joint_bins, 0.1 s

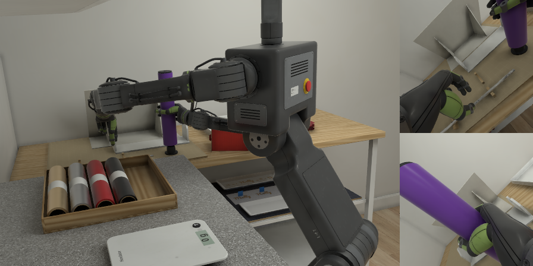R joints 23 18 -42 99 -54 -55 163, 609 -114 201, 89 46 1, 45 -89 5, 18, tips 15 25 122, 22 64 124, 4 52 124, -12 56 120, -27 75 109. L joints 82 29 -94 64 97 -41 -14, 646 117 125, 3 -4 -100, -72 69 -5, 26, tips 15 -26 124, 24 -67 125, 6 -67 125, -10 -40 66, -21 -39 60. Torso joints 446. Base. Camera -562 1130 579, 59 -76 -28, -80 -60 -5

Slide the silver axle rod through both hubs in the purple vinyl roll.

125 126 131 126 125 131 129 7 128 128 128 128 128 128 128 128 128 128 128 128 128 128 128 124 122 127 113 127 133 129 69 128 128 128 128 128 128 128 128 128 128 128 128 128 128 128 128 128 128 128
